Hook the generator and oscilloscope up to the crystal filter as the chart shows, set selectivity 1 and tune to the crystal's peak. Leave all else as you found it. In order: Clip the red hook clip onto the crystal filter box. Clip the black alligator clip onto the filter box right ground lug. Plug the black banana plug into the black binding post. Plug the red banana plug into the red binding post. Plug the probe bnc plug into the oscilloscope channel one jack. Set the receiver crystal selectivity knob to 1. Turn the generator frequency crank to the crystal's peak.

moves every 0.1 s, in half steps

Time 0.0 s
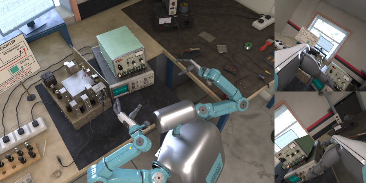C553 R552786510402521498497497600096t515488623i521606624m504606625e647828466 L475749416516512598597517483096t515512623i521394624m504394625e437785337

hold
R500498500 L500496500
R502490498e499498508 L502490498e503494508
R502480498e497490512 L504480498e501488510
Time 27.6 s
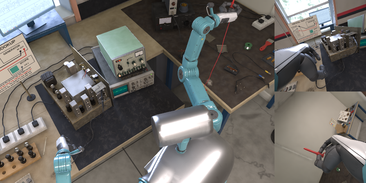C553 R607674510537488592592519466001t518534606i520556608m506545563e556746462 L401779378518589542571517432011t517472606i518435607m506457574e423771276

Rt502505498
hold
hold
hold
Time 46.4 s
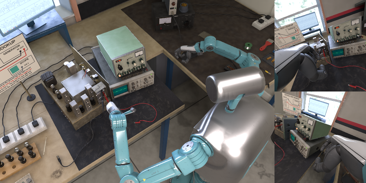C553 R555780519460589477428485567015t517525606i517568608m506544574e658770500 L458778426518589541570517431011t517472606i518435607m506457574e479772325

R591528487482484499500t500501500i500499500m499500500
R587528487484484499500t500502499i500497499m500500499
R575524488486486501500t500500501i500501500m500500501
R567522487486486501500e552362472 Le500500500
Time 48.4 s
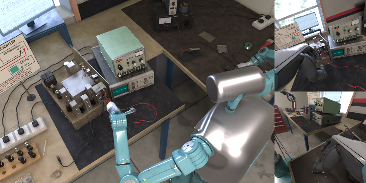C553 R656816506478582447409503542013t517527606i517567607m506544574e701742464 L459778426518589541570517431011t517472606i518435607m506457574e480772325

R600546494514502495500e514532469
R600544494516502495500e512534469
R590538495514502497500e508536473
R570530494510502497500e505534484
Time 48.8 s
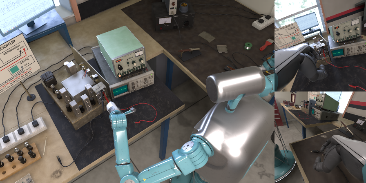C553 R677825505479588457410500544013t517527606i517567607m506544574e703750457 L459778426518589541570517431011t517472606i518435607m506457574e479772325

R544520497506502498500e503528486
R518510499504500498500e502514494
R504502500
hold
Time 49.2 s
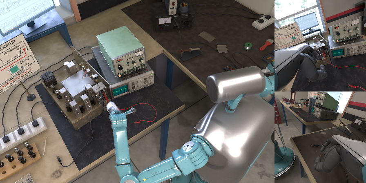C553 R682828505480589460410500544013t517527606i517567607m506544574e704754456 L459778426518589541570517431011t517472606i518435607m506457574e479772325

hold
hold
R479504512
R458510521
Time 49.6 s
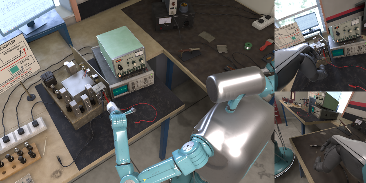C553 R679829506480589459410500544013t517527606i517567607m506544574e703754456 L459778426518589541570517431011t517472606i518435607m506457574e479772325

R432516533
R419520541
R427518538
R446514526
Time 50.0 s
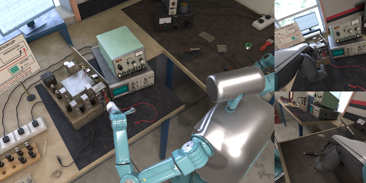C553 R664832514480589459410500544013t517527606i517567607m506544574e700755464 L458778426518589541570517431011t517472606i518435607m506457574e479772325

R471506514
R490502505
hold
hold
R498504494506496498500
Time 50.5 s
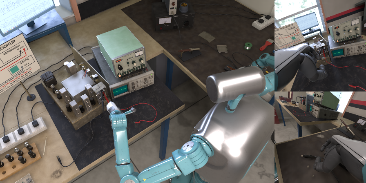C553 R662833515480589459410500544013t517527606i517567607m506544574e699756466 L459778426518589541570517431011t517472606i518435607m506457574e479772325

R491510489512490495500
R486516481517484493500
R484522475523480492500
R482526473527478492500
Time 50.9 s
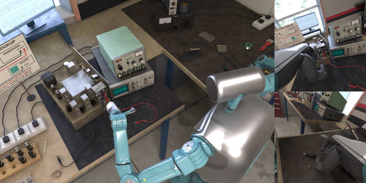C553 R660837511488594469406500534013t517527606i517567607m506544574e701755462 L459778426518589541570517431011t517472606i518435607m506457574e479772325

R482528475525478492500
R487530483518484495500
R493532491510492497500
R498528496
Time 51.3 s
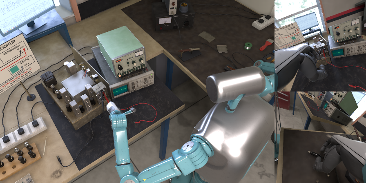C553 R657843508495598481403500523013t517527606i517567607m506544574e702756460 L459778426518589541570517431011t517472606i518435607m506457574e479772325

R500520500
hold
hold
hold
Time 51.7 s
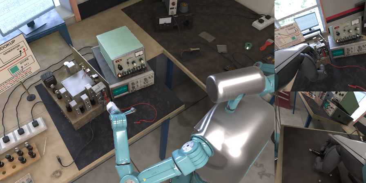C553 R657846508495598482403500523013t517527606i517567607m506544574e701757461 L459778426518589541570517431011t517472606i518435607m506457574e479772325

Rt501505500i501496500
hold
Ri500495500
Ri500496500
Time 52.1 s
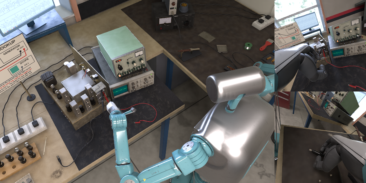C553 R657846508495598482403500523007t518531606i518563607m506544574e701757461 L459778426518589541570517431011t517472606i518435607m506457574e479772325

Rt500501500i500496500
Rt500502500i501495500
Rt500503500i501495500
Rt500503500i501495500
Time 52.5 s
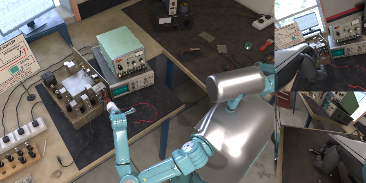C553 R657846508495598482403500523002t518533606i519558608m506544574e701757461 L459778426518589541570517431011t517472606i518435607m506457574e479772325

Rt500503500i500495500
Rt500499499i500499499
Rt500501498i500497497m500500498
Rt501504498i501496497m500500497
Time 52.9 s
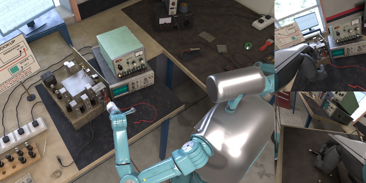C553 R657846508495598482403500523001t518533606i519556608m506544573e701757461 L459778426518589541570517431011t517472606i518435607m506457574e479772325

Rm500500497
Rt500505498i501495498m500500497
Rm500500497
Rm500500497
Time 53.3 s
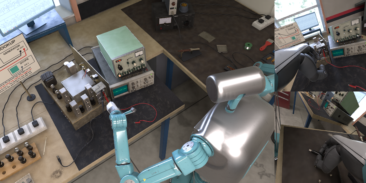C553 R657846508495598482403500523001t518534606i519556608m506544570e701757461 L459778426518589541570517431011t517472606i518435607m506457574e479772325

Rm500500497
R500492500t500507497i501492496m500500497
R500478500t501508496i502491495m500500497
R502456500t501509496m500500497
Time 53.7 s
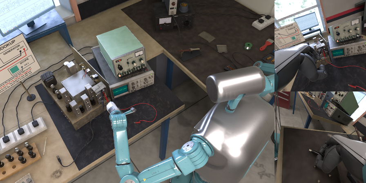C553 R657844508495598482403500523000t518534606i519556608m506544565e702756460 L459778426518589541570517431011t517472606i518435607m506457574e479772325

R504436500498502500500m500501498
R514416505492508499500m500501498
R533400509482516499500
R547390514476522502500
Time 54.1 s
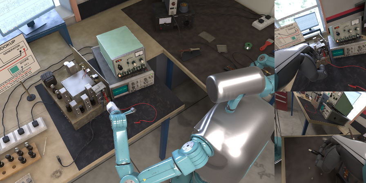C553 R661826509495597476404502529001t518534606i520556608m506545563e704749455 L459778426518589541570517431011t517472606i518435607m506457574e479772325

R555388516474528502500
R561388515476532502500
R565390515480536500500
R568390517484538499500
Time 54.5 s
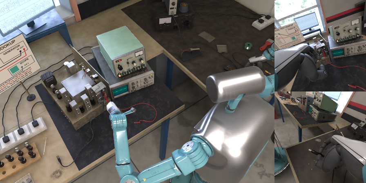C553 R673802512487592463413507549001t518534606i520556608m506545562e705742451 L459778426518589541570517431011t517472606i518435607m506457574e479772325

R572392516488542501500
R569392515490546503500
R565388511494546504500
R553382508499546510500e502478476
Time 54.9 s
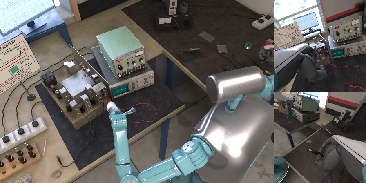C553 R687779515473589463433510574001t518534606i520556608m506545562e705734447 L459778426518589541570517431011t517472606i518435607m506457574e480772325

R542378505501548516500e504498472
R528378502502546522500e506516477
R512376497502542526500e507518485
R494378494502534530500e503514488
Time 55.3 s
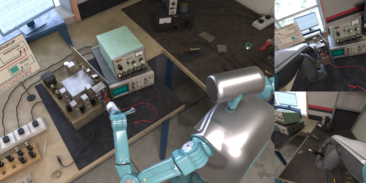C553 R692752516450584477460501592001t518534606i520556608m506545562e706735442 L459778426518589541570517431011t517472606i518435607m506457574e480772325

R471382492501526532500e502512494
R445396492497518532500e503516508
R419418494490508529500e501510512
R396446498483496519500e497498518
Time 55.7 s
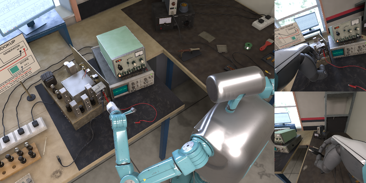C553 R681729514431570484474497596001t518534606i520556608m506545562e706737442 L459778426518589541570517431011t517472606i518435607m506457574e480772325

R378472502479486512500e494488529
R372492504477480508500
R372502504474480506500
R372504502474480504500
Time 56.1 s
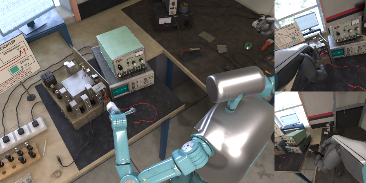C553 R654726514430562464462511592001t518534606i520556608m506545562e704735450 L459778426518589541570517431011t517472606i518435607m506457574e480772325

R370502500474482504500
R369502498474484506500
R371504498474486506500
R373504498474488506500
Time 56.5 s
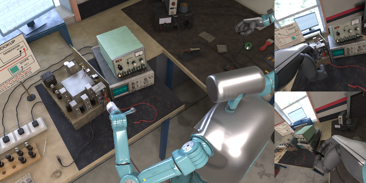C553 R630726513434552446452525584001t518534606i520556608m506545562e699732464 L459778426518589541570517431011t517472606i518435607m506457574e480772325

R375502498474490506500
R379502497476492506500
R388504499476496506500
R395504496476498506500t502509496i500491494
